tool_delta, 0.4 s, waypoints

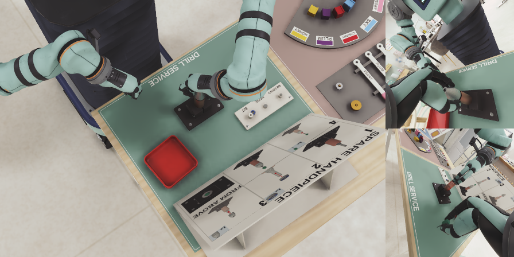R -138 1157 448, 5 100 -2, 93 -5 -36, 2, tips 13 29 104, 13 49 105, 6 38 53. L 28 1128 436, 0 100 -1, 96 0 -28, 29, tips 13 -19 104, 20 -60 105, 6 -60 105. Base. Camera 1234, 1 95 30, 100 -1 0

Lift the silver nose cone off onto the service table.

R499499500500500500498t500508497i502491497 L500499500500502549499t500500500i500501500m500500500
